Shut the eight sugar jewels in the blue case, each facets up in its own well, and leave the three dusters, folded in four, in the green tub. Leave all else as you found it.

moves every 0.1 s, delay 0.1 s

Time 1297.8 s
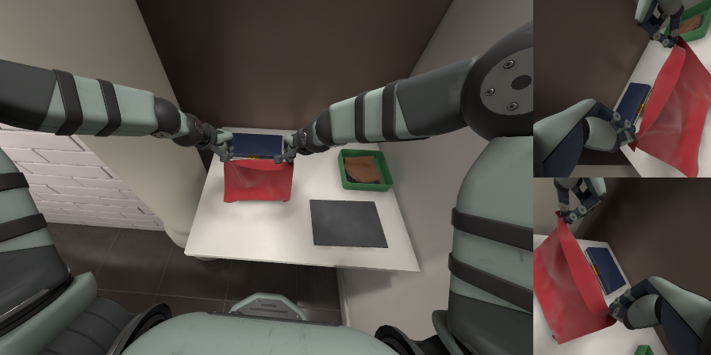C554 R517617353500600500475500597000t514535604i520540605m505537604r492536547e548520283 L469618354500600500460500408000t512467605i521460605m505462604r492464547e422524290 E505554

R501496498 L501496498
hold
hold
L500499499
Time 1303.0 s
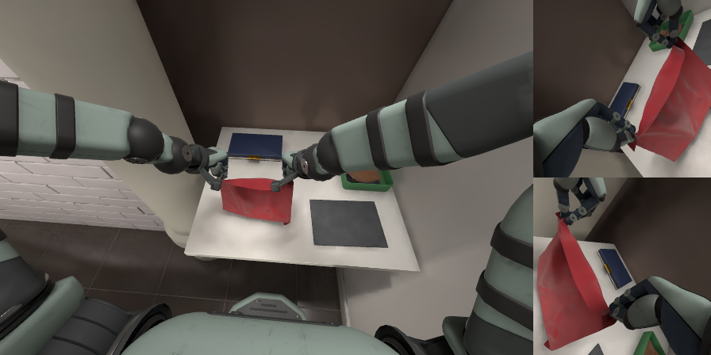C554 R515616334500600500475500597000t514535604i520540605m505537604r492536547e548513274 L468617336500600500460500408000t512467605i521460605m505462604r492464547e417520282 E505554

R503501516 L503501516
R502501518 L503501518
R503502520 L503502520
R503503522 L502502522
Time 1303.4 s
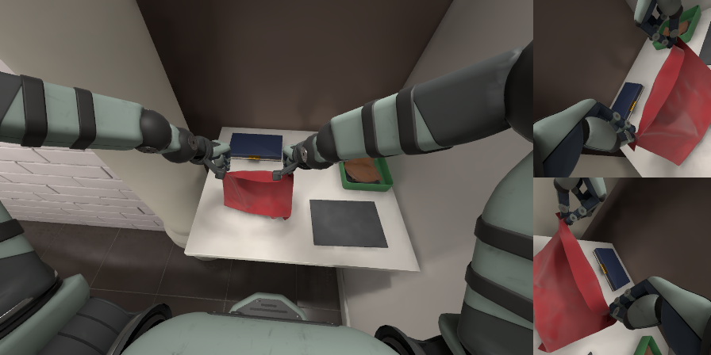C554 R516617342500600500475500597000t514535604i520540605m505537604r492536547e548516278 L469618343500600500460500408000t512467605i521460605m505462604r492464547e419522286 E505554

R503503523 L502502523
R503502523 L503502522
R502501517 L503501517
R502501511 L502500512
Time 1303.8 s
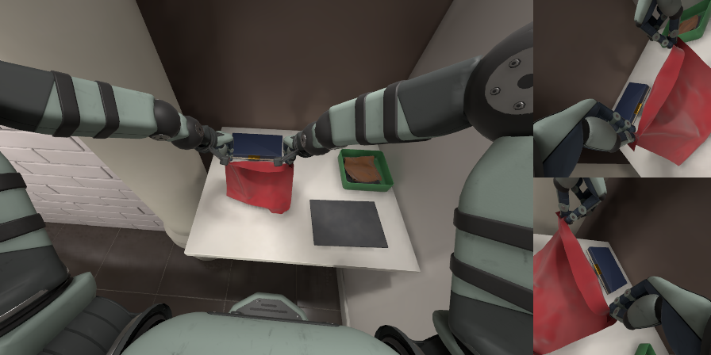C554 R517618352500600500475500597000t514535604i520540605m505537604r492536547e549520283 L470619354500600500460500408000t512467605i521460605m505462604r492464547e422525290 E505554

R501500505 L501500505
hold
hold
hold
